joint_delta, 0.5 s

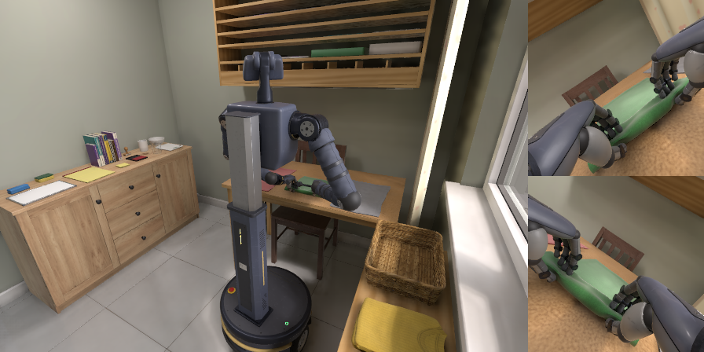R joints -5 36 -47 109 -38 -29 73, 412 -88 65, 39 26 -88, 85 27 46, 16, tips 15 31 125, 21 62 126, 4 62 125, -12 62 122, -27 65 109. L joints 30 33 -99 108 -41 -72 108, 397 44 64, 44 -16 -88, -89 8 -45, 17, tips 15 -30 124, 21 -62 126, 4 -62 125, -13 -63 122, -28 -65 109. Torso joints 763. Base. Camera -924 -710 788, 74 55 -39, 59 -81 -3

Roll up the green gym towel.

R690557378533877340380484t500510500i500489500m500489500r500490500l500492500 L579526539553793551419483t500493500i500512500m500509500r500510500l501510500 B500500500
